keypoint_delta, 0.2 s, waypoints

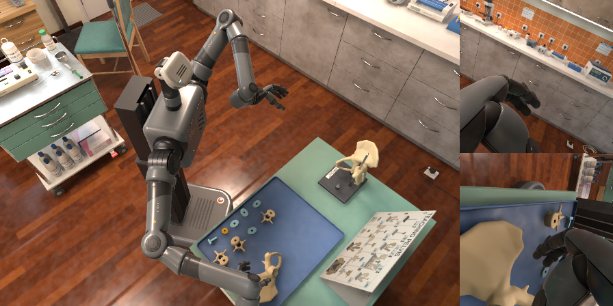R 62 1275 304, 65 59 48, -76 45 47, 80, tips 17 -1 124, 28 95 125, 6 95 125, -17 95 121. L 203 1034 997, 84 51 -18, -21 0 -98, 72, tips 17 -2 123, 28 -91 124, 6 -90 125, -17 -91 121. Base. Camera 1389, -3 82 57, 100 3 0

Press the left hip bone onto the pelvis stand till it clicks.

R506525498504499486513484510t500500500i500500500m500500500r500500500 L500500500499500496501500505t500500500i500500500m500500500r500500500 B500500500
